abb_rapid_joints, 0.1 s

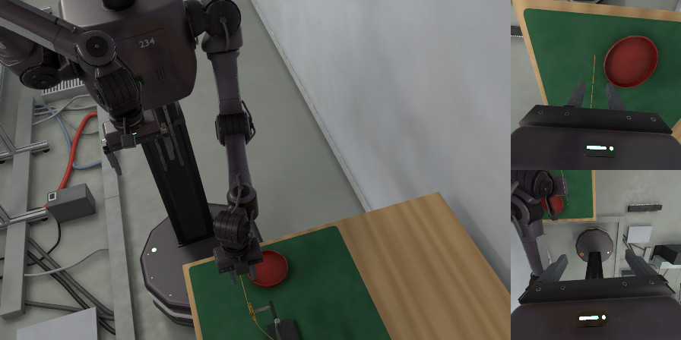R joints 160 13 -132 122 -37 48 -164, 373 -52 1198, 0 0 -100, 0 -100 0, 110. L joints 20 -6 -11 78 -25 -95 33, 541 89 868, 5 0 -100, 7 100 0, 40. Torso joints 824. Camera 1198 20 1985, -66 14 -74, 31 94 -10
T_ROB_R: MoveAbsJ [159.9,13.3,-132.0,121.5,-36.9,47.8,-164.5], vmax, fine, tool0;
T_ROB_R: g_MoveTo 110.0;
T_ROB_L: MoveAbsJ [19.5,-5.7,-10.5,77.6,-25.2,-95.4,32.7], vmax, fine, tool0;
T_ROB_L: g_MoveTo 39.6;
Set_torso [823.5];

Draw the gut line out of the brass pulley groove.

T_ROB_R: MoveAbsJ [159.9,13.4,-131.9,121.6,-37.0,47.9,-164.4], vmax, fine, tool0;
T_ROB_L: MoveAbsJ [22.5,-6.1,-11.2,70.4,-24.1,-93.7,32.5], vmax, fine, tool0;
T_ROB_L: g_MoveTo 20.1;
